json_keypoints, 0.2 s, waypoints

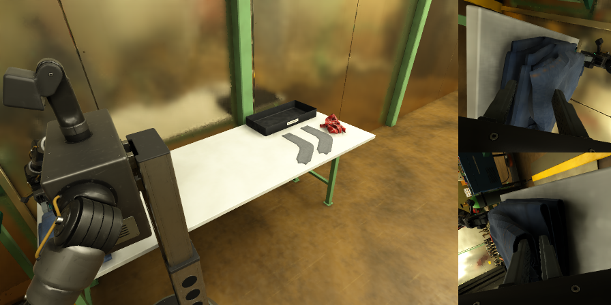R 368 -536 67, -4 87 -48, 3 -48 -87, 15. L 329 -136 74, 4 -87 -49, 2 -49 87, 50. Base. Camera -27 745 964, -36 -76 -54, -88 47 -7
{"right": {"points": [372.7, -640.6, 125.1, 367.1, -527.3, 82.3, 368.0, -544.1, 51.8]}, "left": {"points": [323.4, -32.0, 132.8, 329.4, -153.7, 104.5, 327.8, -119.2, 43.2]}, "base": [0.0, 0.0, 0.000]}

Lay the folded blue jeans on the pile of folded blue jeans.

{"right": {"points": [371.4, -634.1, 124.8, 365.8, -520.8, 82.0, 366.7, -537.7, 51.5]}, "left": {"points": [324.0, -37.7, 134.1, 330.0, -159.3, 105.8, 328.4, -124.8, 44.5]}}
